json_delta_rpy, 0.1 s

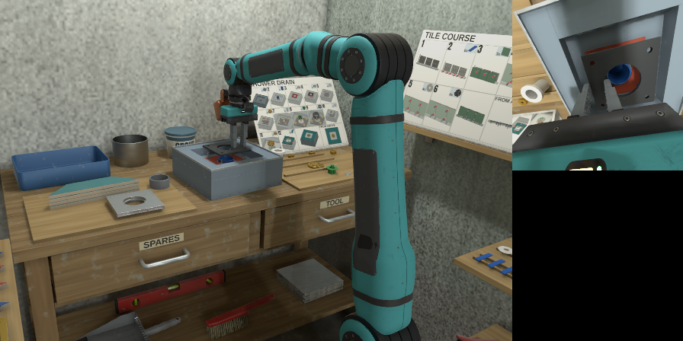R 720 -14 116, 0 0 -100, -5 100 0, 24. Camera -466 682 517, 79 -51 -34, -53 -85 3

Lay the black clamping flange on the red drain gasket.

{"arm": {"position": {"x": -0.1, "y": -0.2, "z": -5.5}, "grip": 0.13}}
